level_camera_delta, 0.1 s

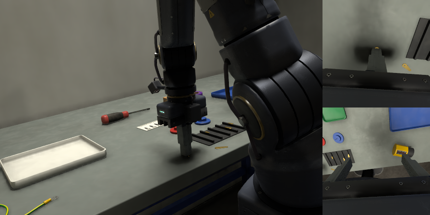R 257 55 949, 0 100 0, 84 0 54, 110. L 28 275 643, 0 100 0, 79 0 61, 0. Camera 288, -3 25 97, 99 11 0

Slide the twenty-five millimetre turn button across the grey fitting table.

R500500500500500500500 L499494500500500500501
